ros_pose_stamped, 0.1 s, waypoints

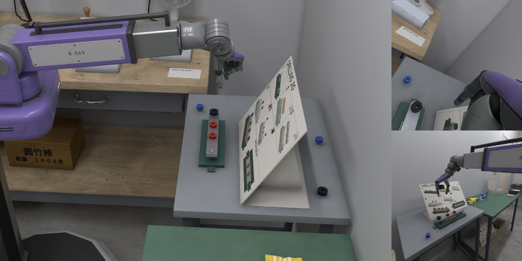R 669 36 1056, 0 0 -100, 50 87 0, 21, tips 15 20 122, 15 75 123, 6 36 87, -9 31 78, -18 32 70. Base. Camera 417 -1374 1844, 10 82 -57, 99 -11 1
pose: {position: {x: 0.6690, y: 0.0355, z: 1.0562}, orientation: {x: 0.258, y: 0.966, z: -0.002, w: 0.001}}
gripper: {position: 0.0207}
thumb: {thumb_x: 0.0147, thumb_y: 0.0197, thumb_z: 0.1220}
index: {index_x: 0.0153, index_y: 0.0749, index_z: 0.1231}
middle: {middle_x: 0.0065, middle_y: 0.0360, middle_z: 0.0866}
ring: {ring_x: -0.0085, ring_y: 0.0315, ring_z: 0.0784}
little: {little_x: -0.0181, little_y: 0.0324, little_z: 0.0703}
base: {forward: 0.0000, left: 0.0000, turn_left: 0.000}

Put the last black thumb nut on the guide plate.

pose: {position: {x: 0.6691, y: 0.0358, z: 1.0561}, orientation: {x: 0.261, y: 0.965, z: -0.001, w: 0.000}}
gripper: {position: 0.0195}
thumb: {thumb_x: 0.0142, thumb_y: 0.0196, thumb_z: 0.1220}
index: {index_x: 0.0151, index_y: 0.0748, index_z: 0.1230}
middle: {middle_x: 0.0064, middle_y: 0.0361, middle_z: 0.0868}
ring: {ring_x: -0.0085, ring_y: 0.0312, ring_z: 0.0774}
little: {little_x: -0.0178, little_y: 0.0328, little_z: 0.0705}
base: {forward: 0.0033, left: -0.0576, turn_left: 0.022}
